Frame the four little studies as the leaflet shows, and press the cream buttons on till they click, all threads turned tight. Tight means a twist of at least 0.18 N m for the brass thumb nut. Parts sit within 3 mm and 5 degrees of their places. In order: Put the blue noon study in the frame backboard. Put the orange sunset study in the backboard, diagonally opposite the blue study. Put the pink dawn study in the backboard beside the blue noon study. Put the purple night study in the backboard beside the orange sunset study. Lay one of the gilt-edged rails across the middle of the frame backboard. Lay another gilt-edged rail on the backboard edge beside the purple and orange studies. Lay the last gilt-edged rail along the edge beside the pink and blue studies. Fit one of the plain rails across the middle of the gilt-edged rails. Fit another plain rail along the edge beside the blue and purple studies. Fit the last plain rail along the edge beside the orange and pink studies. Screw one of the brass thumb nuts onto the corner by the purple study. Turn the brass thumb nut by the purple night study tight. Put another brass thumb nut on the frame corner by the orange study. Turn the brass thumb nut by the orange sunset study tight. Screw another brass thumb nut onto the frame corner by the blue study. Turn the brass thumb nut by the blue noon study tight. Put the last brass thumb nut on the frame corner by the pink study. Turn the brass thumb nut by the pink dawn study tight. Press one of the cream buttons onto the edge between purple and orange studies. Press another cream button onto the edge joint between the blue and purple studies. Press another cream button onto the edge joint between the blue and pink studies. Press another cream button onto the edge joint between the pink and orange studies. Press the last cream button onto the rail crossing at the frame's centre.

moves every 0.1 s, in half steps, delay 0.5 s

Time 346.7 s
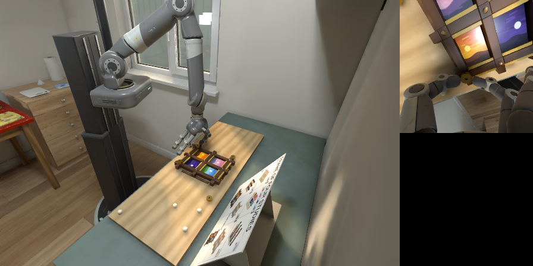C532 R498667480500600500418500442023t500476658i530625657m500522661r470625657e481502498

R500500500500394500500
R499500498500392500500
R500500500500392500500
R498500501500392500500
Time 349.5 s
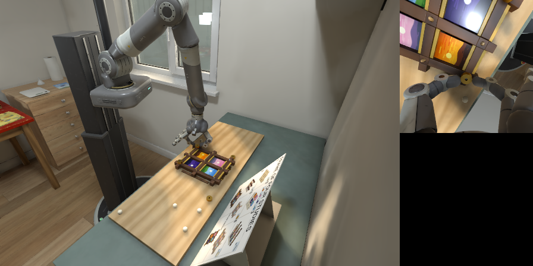C532 R498667479500600500402500522023t500476658i530625657m500522661r470625657e476504461

Rt500499500m500498499
Rt500504497i500497503m500489494r500498502
Rt500511493i500493506m500480488r500494505
Rt500510494m500482490r500492507
Rt500511494i500492506m500481490r500492506
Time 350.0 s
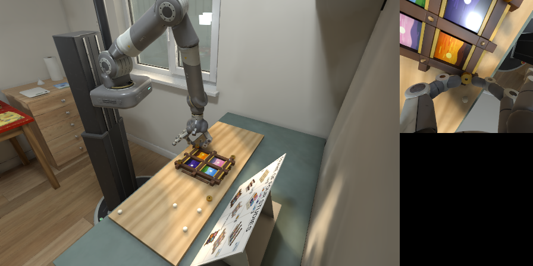C532 R498667480500600500403500522019t500478658i530625657m500520661r470625657e476504461

R500500500t500512493i500492506m500480489r500493506
Ri500492506r500494504
Rt500513493i500492505m500479489r500493505
Rt500513492i500493505m500478488
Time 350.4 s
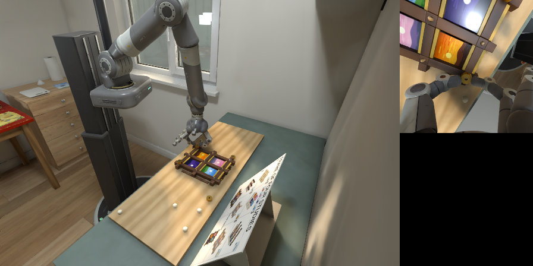C532 R498667480500600500403500523018t500478658i530620661m500519660r470621660e476504461

Ri500494504r500494504
Rt500514492i500494503m500477487r500496502
Rt500515491i500498501m500476486
Ri500509494r500509494
